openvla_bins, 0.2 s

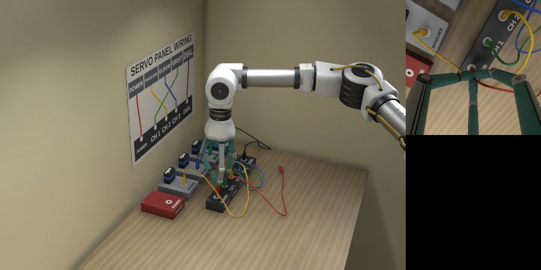R 45 131 1373, -1 89 46, 92 19 -35, 1, tips 0 -6 199, 6 3 199, -7 4 199. Base. Camera 1587, 1 -89 -46

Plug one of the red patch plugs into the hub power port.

128 129 128 128 128 128 0 128 128 128 128 128 128 128 128 128 128 128 128
